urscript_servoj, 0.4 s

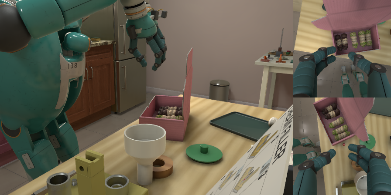R joints 71 67 -36 106 96 -88 76, 481 -186 269, 15 37 -92, 93 -38 0, 28, tips 0 -23 145, 12 22 146, -12 22 146. L joints 136 58 -112 121 -86 55 -14, 454 88 273, 39 -7 -92, -20 -98 -1, 27, tips 0 23 145, 12 -21 147, -12 -22 146. Torso joints 473. Base. Camera 651 -939 403, -22 93 -30, 97 23 0
servoj([1.2373, 1.1649, -0.6240, 1.8581, 1.6792, -1.5336, 1.3290]) # right
rq_move(199) # right
set_thumb([0.000, -0.023, 0.145]) # right
set_index([0.012, 0.022, 0.146]) # right
set_middle([-0.012, 0.022, 0.146]) # right
servoj([2.3764, 1.0134, -1.9487, 2.1065, -1.5040, 0.9669, -0.2472]) # left
rq_move(200) # left
set_thumb([0.000, 0.023, 0.145]) # left
set_index([0.012, -0.021, 0.147]) # left
set_middle([-0.012, -0.022, 0.146]) # left
set_torso([0.473])
set_base([0.000, 0.000, 0.0000])

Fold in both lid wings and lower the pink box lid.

servoj([1.2382, 1.1649, -0.6242, 1.8586, 1.6792, -1.5344, 1.3297]) # right
set_thumb([0.000, -0.024, 0.145]) # right
servoj([2.2996, 1.1699, -1.8896, 2.0523, -1.3769, 0.9349, -0.7907]) # left
rq_move(199) # left
set_index([0.012, -0.022, 0.147]) # left
